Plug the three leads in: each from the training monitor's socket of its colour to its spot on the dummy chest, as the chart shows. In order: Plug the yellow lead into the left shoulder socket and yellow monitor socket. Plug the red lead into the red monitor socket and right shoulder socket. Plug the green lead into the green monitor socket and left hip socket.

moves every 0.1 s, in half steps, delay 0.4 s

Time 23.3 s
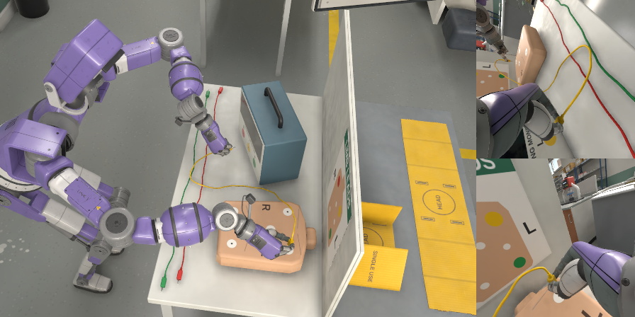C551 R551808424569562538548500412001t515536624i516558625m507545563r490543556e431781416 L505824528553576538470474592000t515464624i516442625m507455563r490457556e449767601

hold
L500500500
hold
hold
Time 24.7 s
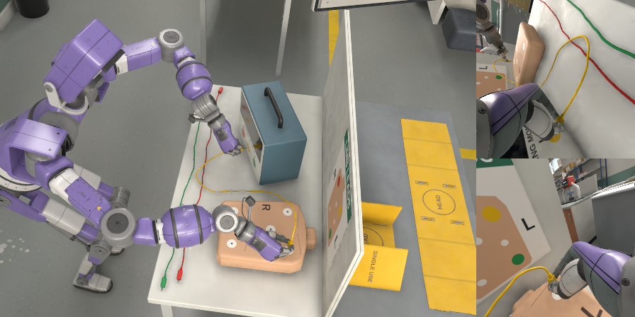C551 R551812424569562538548500412001t515536624i516558625m507545563r490543556e431783417 L514826531555576536475474593000t516464624i516441625m507455563r490457556e449768601

hold
hold
hold
R501504502 L505500503
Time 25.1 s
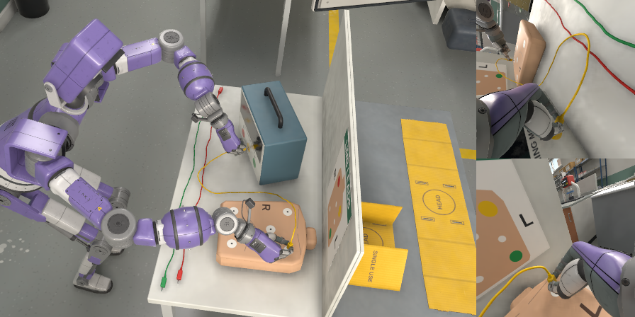C551 R551814424569561538548500412001t516536624i516558625m507545563r490543556e431784417 L515826532555576536475474593000t517464624i517441625m507455563r490457556e449768600

R500508503 L508500506
R500514503 L512500508
R500522503 L518500511
R501524504 L520502512
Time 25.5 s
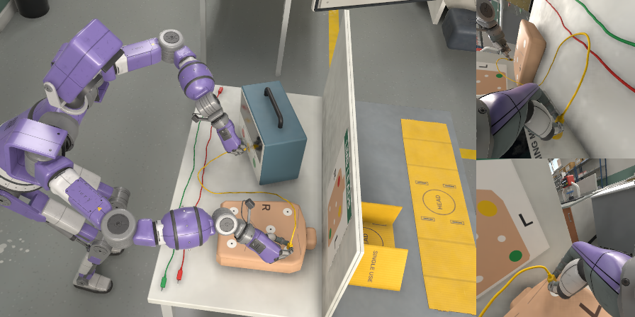C551 R551814424569561538548500412001t516536624i516558625m507545563r490543556e431784417 L515826532555576536475474593000t517464624i517441625m507455563r490457556e449768600

R501526504 L519502513
R501530504 L519502513e500492500
R501530504 L522502513t502472487
R501528504 L522502513
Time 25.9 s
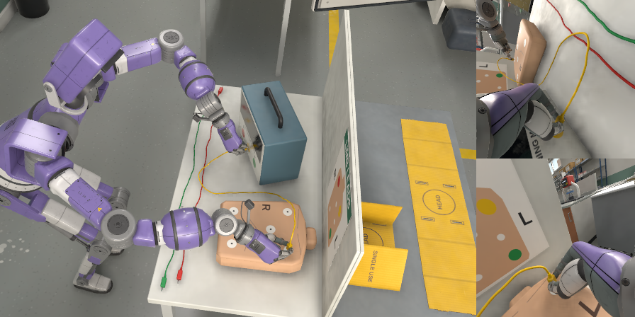C551 R550815425570561538548500412001t516536624i516558625m507545563r490543556e431785417 L517826532554576535476474593000t518463623i517441625m507455563r490457556e449768600

R501532504 L523502515
hold
hold
hold
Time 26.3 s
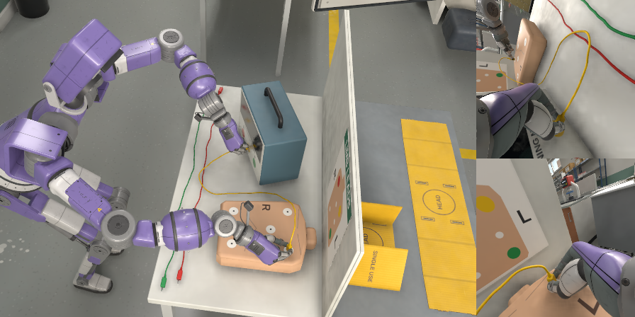C551 R550817425570560538548499412000t517536624i516559625m507545563r490543556e431786418 L518826532555576535476474594000t520463623i517441625m507455563r490457556e450767600

R504510502
R503494500 L519504516
R504492502
R503494500 L517504517
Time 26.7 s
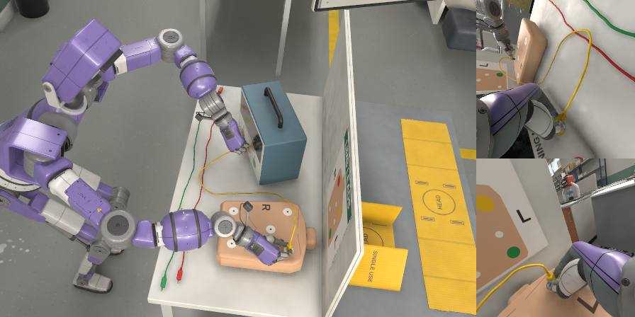C551 R550817425570560538548499412000t519537624i516559625m507545563r490543556e431787418 L518825532554576535476474594000t522463623i517441625m507455563r490457556e450767599

hold
L512506514
L512504511
hold
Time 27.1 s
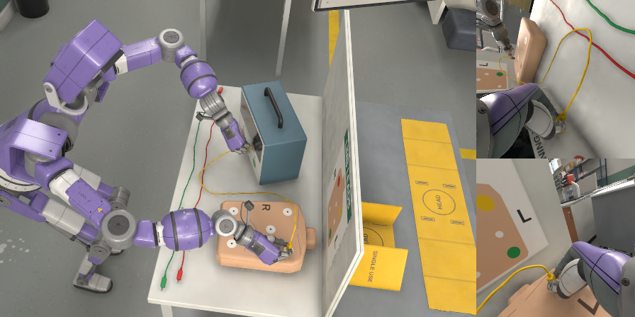C551 R551817425569562538548500412000t517537624i516559625m507545563r490543556e431786418 L519826533554576535476474594000t522463623i517441625m507455563r490457556e450767600

L512502511
L513500512
L513502512
hold
Rt504530486
